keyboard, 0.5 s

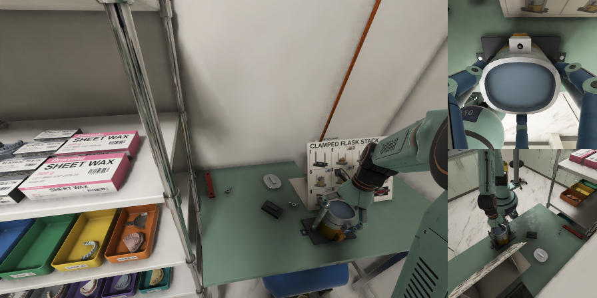R 419 539 342, 0 100 0, 93 0 -38, 96, tips 0 -59 147, 47 27 147, -48 27 146. Base. Camera 663, 0 60 80, 100 0 0

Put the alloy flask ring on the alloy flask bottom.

> f4 z4 thumb 0 -27 2 index 35 20 8 middle -36 20 7
